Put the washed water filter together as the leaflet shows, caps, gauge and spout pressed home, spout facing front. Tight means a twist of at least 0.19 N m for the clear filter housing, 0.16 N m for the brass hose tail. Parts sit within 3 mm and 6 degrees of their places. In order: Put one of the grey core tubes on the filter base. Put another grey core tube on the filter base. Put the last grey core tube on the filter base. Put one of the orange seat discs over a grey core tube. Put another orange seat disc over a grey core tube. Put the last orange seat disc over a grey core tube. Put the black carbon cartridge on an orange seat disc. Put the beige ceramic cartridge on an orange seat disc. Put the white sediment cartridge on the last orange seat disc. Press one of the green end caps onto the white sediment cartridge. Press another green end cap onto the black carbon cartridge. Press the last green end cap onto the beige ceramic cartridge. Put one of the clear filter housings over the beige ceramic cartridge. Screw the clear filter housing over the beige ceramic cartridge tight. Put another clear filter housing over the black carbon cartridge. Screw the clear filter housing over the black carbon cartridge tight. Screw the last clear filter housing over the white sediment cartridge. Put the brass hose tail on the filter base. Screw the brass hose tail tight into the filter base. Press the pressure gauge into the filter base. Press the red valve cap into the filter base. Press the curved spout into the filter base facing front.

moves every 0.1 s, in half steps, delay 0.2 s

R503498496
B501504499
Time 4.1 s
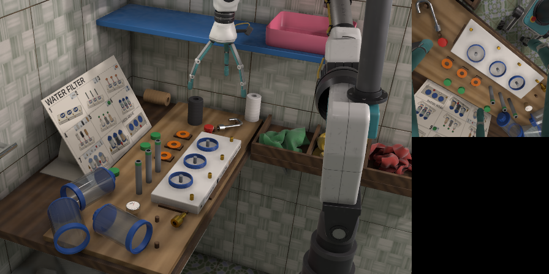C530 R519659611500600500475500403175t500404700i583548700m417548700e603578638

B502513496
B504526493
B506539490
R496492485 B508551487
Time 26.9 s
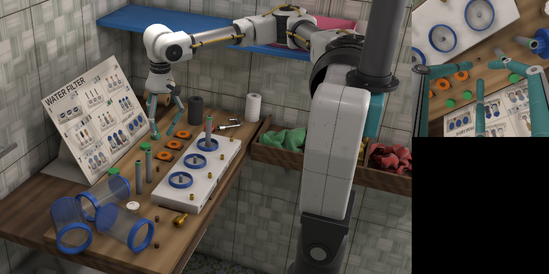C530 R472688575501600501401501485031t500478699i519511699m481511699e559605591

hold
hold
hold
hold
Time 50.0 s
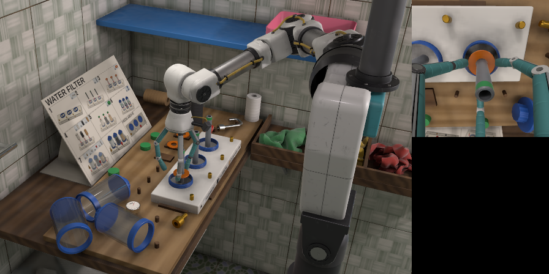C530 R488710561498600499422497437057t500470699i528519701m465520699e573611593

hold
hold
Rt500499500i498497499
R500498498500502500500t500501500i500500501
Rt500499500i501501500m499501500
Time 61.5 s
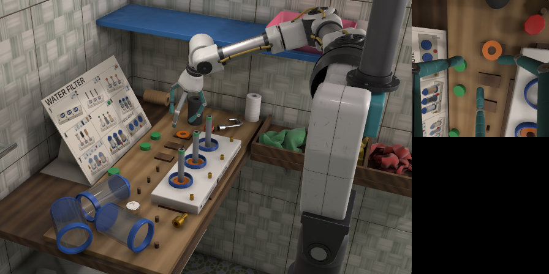C530 R487707638476595521568532435069t500460700i536521700m464520699e586606594

hold
hold
hold
hold
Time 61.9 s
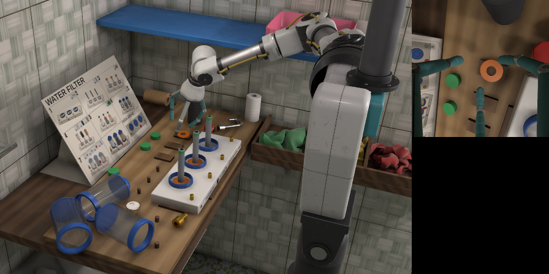C530 R487714644474594523571534438069t500460700i536521700m464520699e584608594

hold
hold
R501498496
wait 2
R502508498
R502522498
R502530498
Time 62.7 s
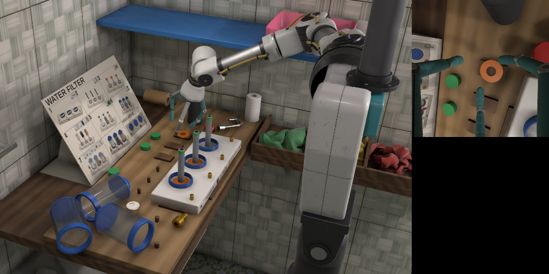C530 R487715644474594523571535438069t500460700i536521700m464520699e584608594

R502530498
R502518498
R503508496
hold
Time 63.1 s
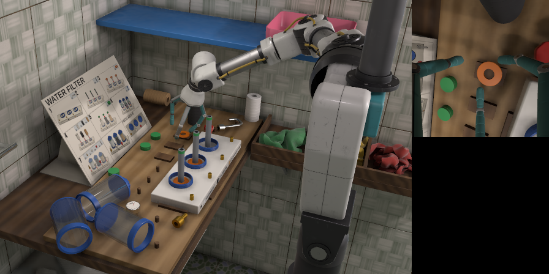C530 R488720644474594523571535438069t500460700i536521700m464520699e583610593

hold
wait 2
Ri493496501m507496501
hold
Ri493496500m507496500
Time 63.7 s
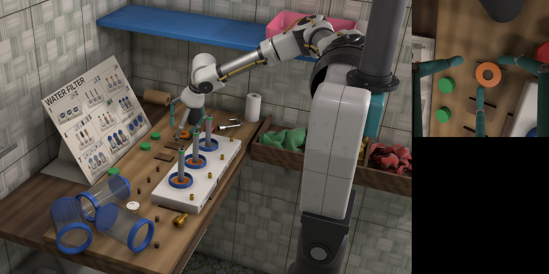C530 R488721644474594523571535438067t500460700i534520700m466520700e583611593

Ri492495500m508496500
Ri492495500m508496500
Ri492496499m508496499
Rm508498499
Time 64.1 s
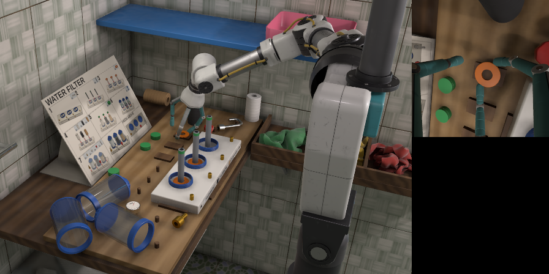C530 R488721644474594523571535438056t500460700i528514701m472515701e583611593

Ri492499499
hold
Ri493500499
hold
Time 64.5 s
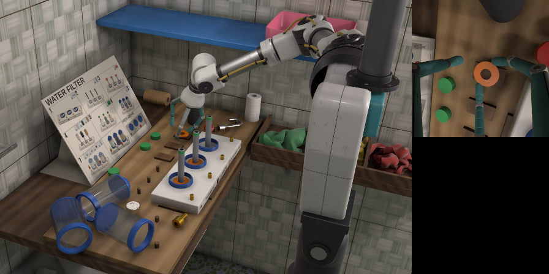C530 R488721644474594523571535438055t500460700i528514701m472514701e583611593

hold
R499478494500504500500
R496460489500512500500
R488442472500530500500
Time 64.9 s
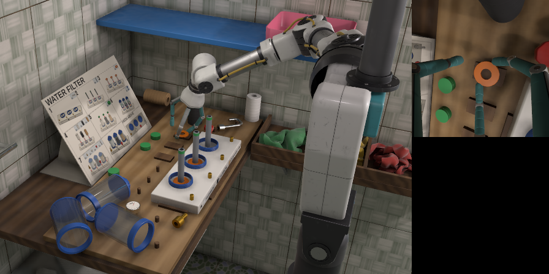C530 R488720644474594523570534438055t500460700i528514701m472514701e583610593

R481434453500548500500e490486503
R473426435500564500500e482486501
R470422427500572500500e467488501
R475420422500574500500e462492500
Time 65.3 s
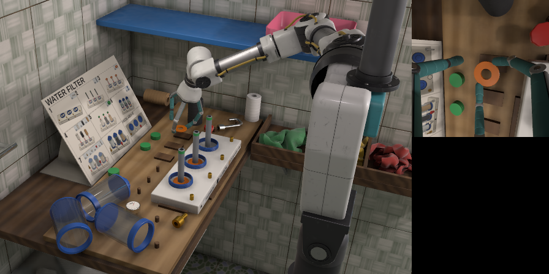C530 R485710638480594528554534423055t500460700i528514701m472514701e582608594

R481420420500576500500e456492500
R495418422500576498500e460492498
R509418426500576498500e464488499
R532424436500576498500e484486500
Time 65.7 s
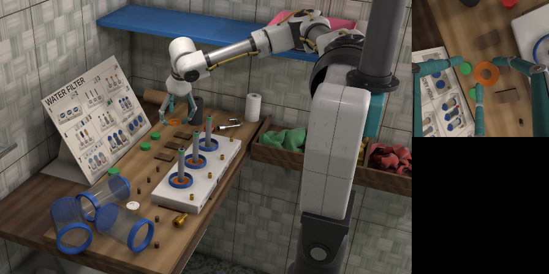C530 R482697626494594534516535408055t500460700i528514701m472514701e576606594

R554432449500576500500e500484502
R576448465500576500500e520486503
R592462481500576500500e536488503
R600480492500576498500e544488502
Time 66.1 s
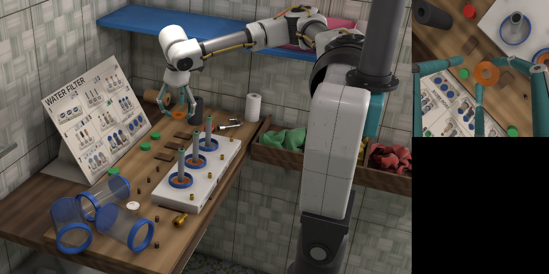C530 R491685616509594534474535410055t500460700i528514701m472514701e576603594

R599492498500572498500e546494501
R585500498500554498500e542498500
R567502496500532498500e538498500
R545502494500516500500
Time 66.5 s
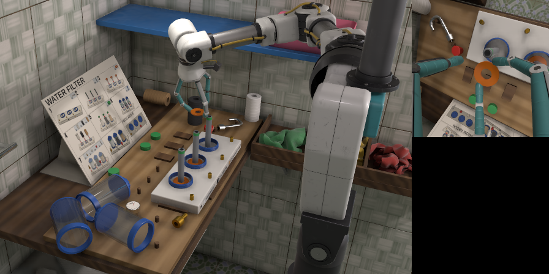C530 R508683616522594527440535428055t500460700i528514701m472514701e583602594

R527500496
R513498496498502500500
R505498497
hold
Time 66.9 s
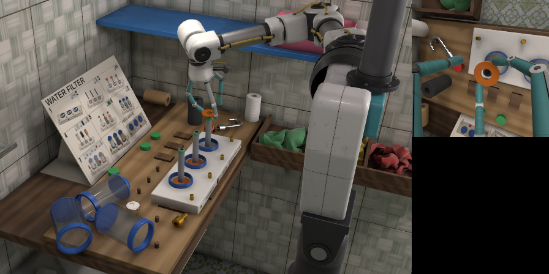C530 R514684615524594526435535432055t500460700i528514701m472514701e588601594

hold
R499506496503500496500
R497516495505500495500
R497526495
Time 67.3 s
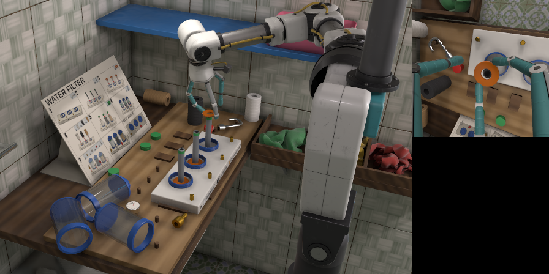C530 R514684615524594525436535432055t500460700i528514701m472514701e587602594

R499534496
R500548498
R502568498
R502582498
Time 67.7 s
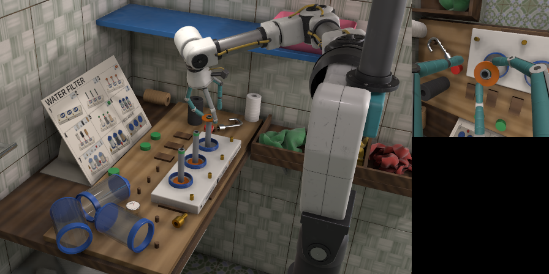C530 R514690615526593527437538433055t500460700i528514701m472514701e585604594

R501588496
R501578496
R501560496
R501534496500500500500
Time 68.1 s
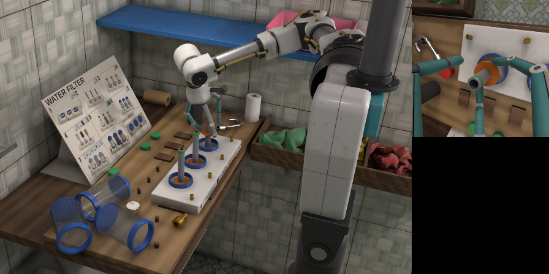C530 R514705615527593527437538433055t500460700i528514701m472514701e582608594

R501514496
hold
hold
R502496498
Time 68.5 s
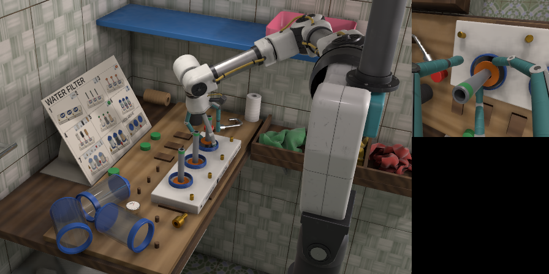C530 R514710615527593527437538433055t500460700i528514701m472514701e580610593

hold
hold
R500496498
hold
R500496500
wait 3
Ri495499499m506499499
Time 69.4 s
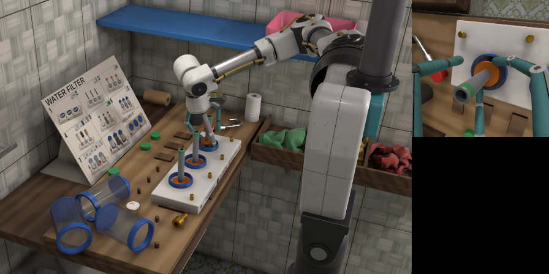C530 R514709615527593527437538433055t500460700i528514701m472514701e581610594

R503496496502502500500i498500500m502500500
Ri501500500m499500500
R503492496500500500500t500498500i501501500m499501500
R500470498t500497500i502501500m498501500
R500438498t500496500i502502500m498502500
R500398498t500494500i505504499m495504499e518464505
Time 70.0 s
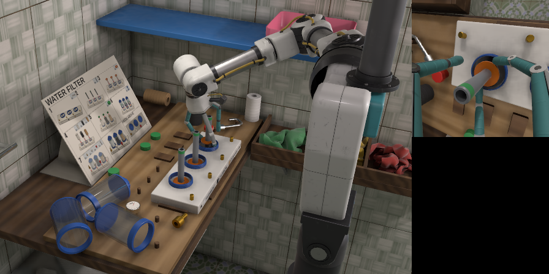C530 R514709615527592527436538433058t500459700i529515701m471514701e581609594

R502372498t500492500i511507499m489508499
R499370506506504503500t500495500i509506499m491507499
R495386518511508508500t500499500i505504499m495504499
R487420545518512513500t500503500i500501499
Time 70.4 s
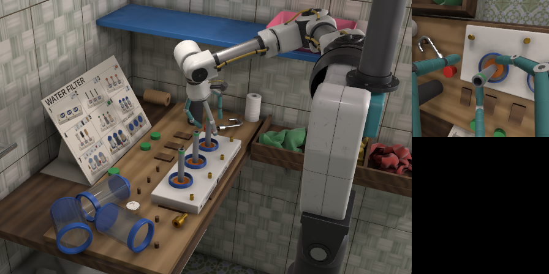C530 R514692615526593527436538433077t500451700i537520700m463520700e585603594

R479450576522516515500t500504500
R471486605526518518500t500504500m501500500
R464514622529520522500
R463538628531520525500
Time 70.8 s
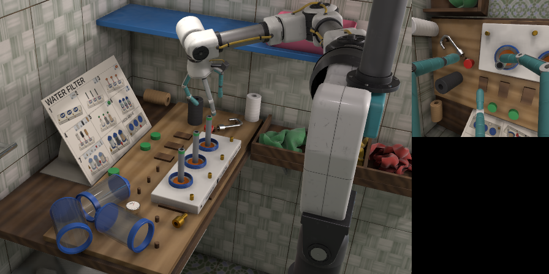C530 R511679625522591534429539442079t500453700i539522699m460522699e586602594

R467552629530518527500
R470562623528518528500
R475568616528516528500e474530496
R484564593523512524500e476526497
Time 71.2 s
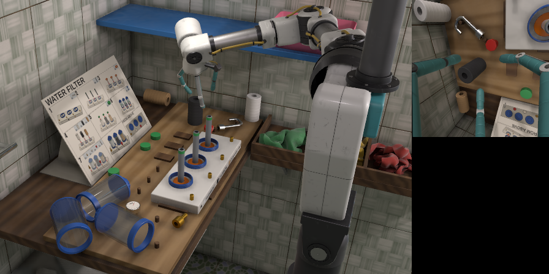C530 R504686648515587547418537457077t500455700i539522699m461522700e582606594

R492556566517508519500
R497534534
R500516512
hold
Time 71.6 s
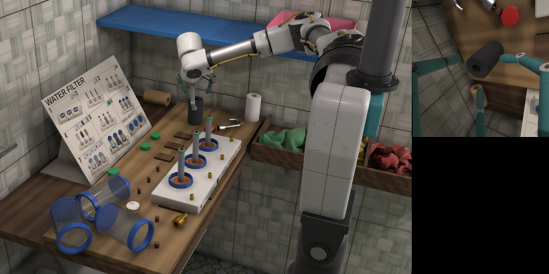C530 R501696664508582556410530468077t500455700i539522699m461522700e578609593

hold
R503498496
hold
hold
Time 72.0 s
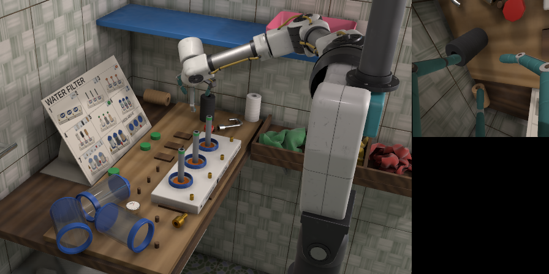C530 R500698665507582557410529468077t500455700i539522699m461522700e578610593

R504494501502510498500
R510490503504522499500
R513482510509538495500
R520478513513550494500
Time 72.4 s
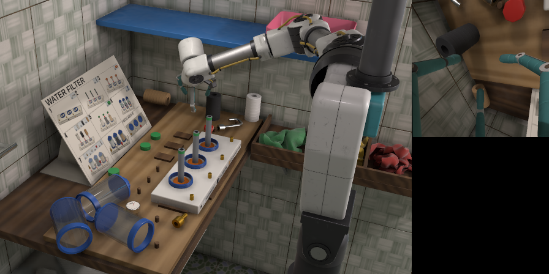C530 R501698665508582557409530471077t500455700i539522699m461522700e577610593

R522476513517556492500
R526480514521558493500
R525490510519550493500
R522502503515538494500
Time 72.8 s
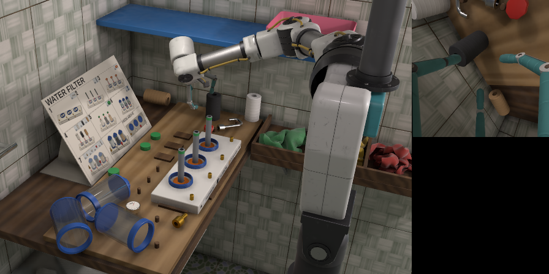C530 R505694668527577558406534499077t500455700i539522699m461522700e566613592

R514506498511522496500
R508502497
hold
hold
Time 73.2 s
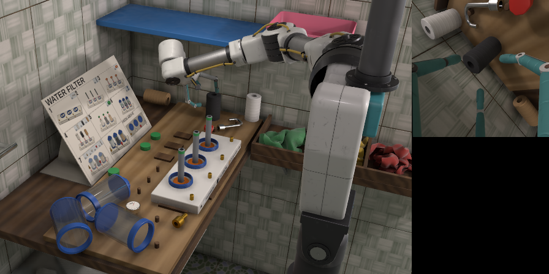C530 R509694669542571557409536522077t500455700i539522699m461522700e559616589

hold
R507510505
R516524516
R526542528e487518492
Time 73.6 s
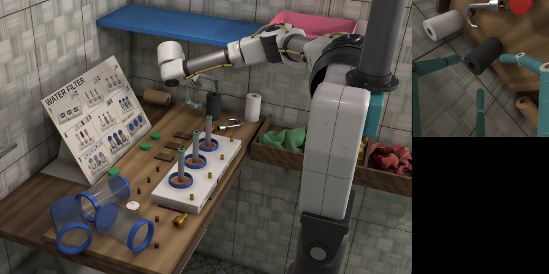C530 R510695670542570557409536523077t500455700i539522699m461522700e559616589

R529550537e481522489
R529550535
R524542528
R516524514
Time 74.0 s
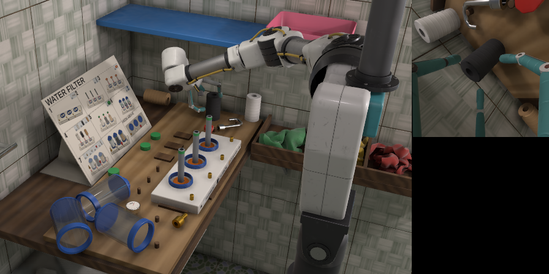C530 R514703676543570557410536523077t500455700i539522699m461522700e557619588

R509508505
hold
hold
hold
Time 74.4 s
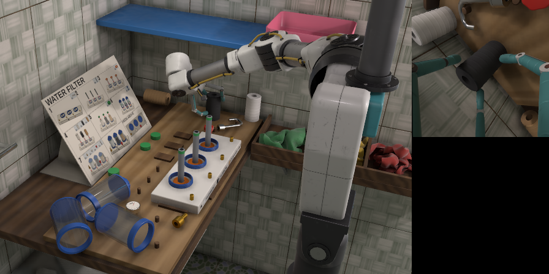C530 R516707678542570557410536523077t500455700i539522699m461522700e556621587

hold
hold
hold
R501496494
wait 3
Rt500510500m509495500
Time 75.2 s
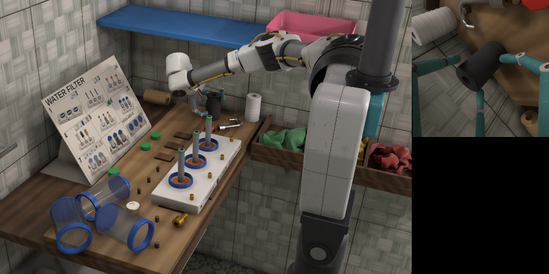C530 R516707678542570557409536523077t500455700i539522699m461522700e557621588

R503496496
Rt500509500m508495500
Rt500509500m508495500
Rt500509500m508495500
hold
Rm507494499
hold
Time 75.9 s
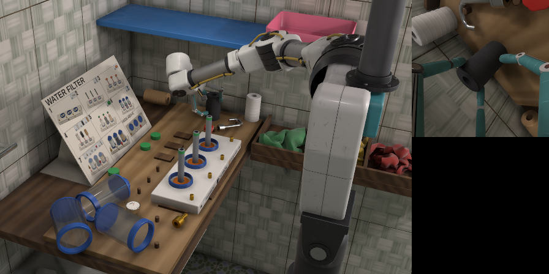C530 R516706678542570557410536523065t500465701i539522699m469520701e557621588

hold
R501482494
R498466488
R488450468
R476442444
R465436418500506500500
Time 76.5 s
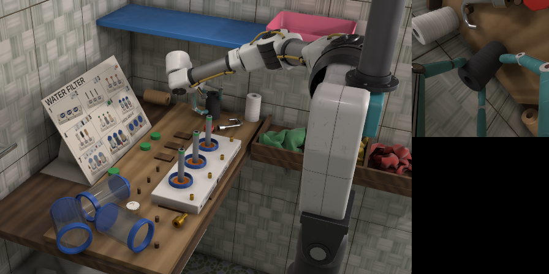C530 R515703676542570557409536523064t500466701i539522699m470521701e559619589

R458434401500512500500
R455432392500516500500e476482499
R456432386500518500500e468480497
R460434385500520498500
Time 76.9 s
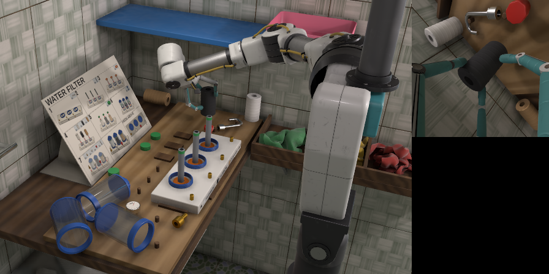C530 R508693661544571555410535527064t500466701i539522699m470521701e560615590

R462436383500520498500
R464436384500520498500
R467436382498518498500e463484491
R471438381498518500500e458450494
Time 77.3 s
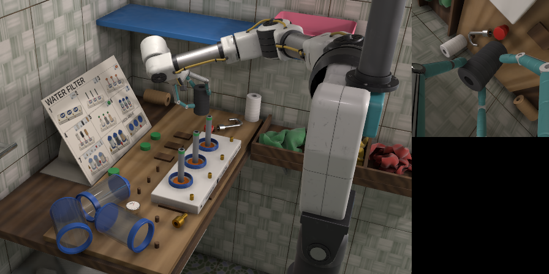C530 R502682642550570550414536537064t500466701i539522699m470521701e555612589

R475438379500518500500e450412495
R483438378500518500500e455390491
R490442375500514498500e457396488
R498446374
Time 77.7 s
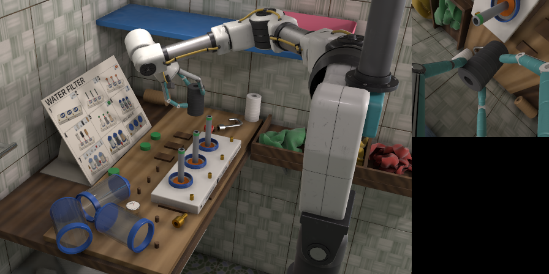C530 R497672621555570545418536545064t500466701i539522699m470521701e548601588

R505458371e470422484
R509470370498504500500e471420480
R513486372e465424475
R511504395e467452477
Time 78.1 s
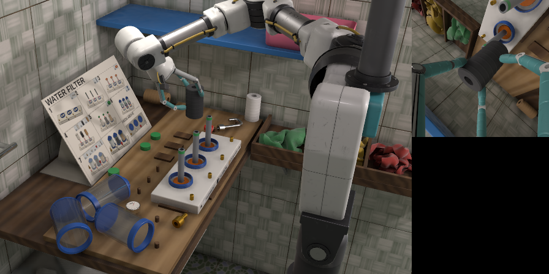C530 R497665600557570543420536547064t500466701i539522699m470521701e542586585

R507514422e476480484
R505514454
R502510472
hold
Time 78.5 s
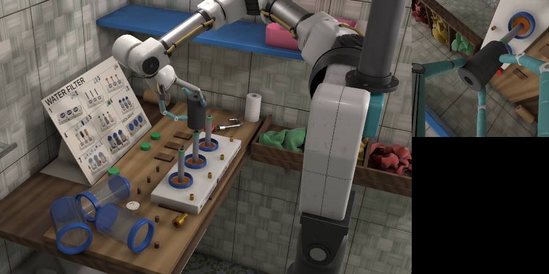C530 R499667585557570543420536548064t500466701i539522699m470521701e537579582

hold
hold
hold
hold
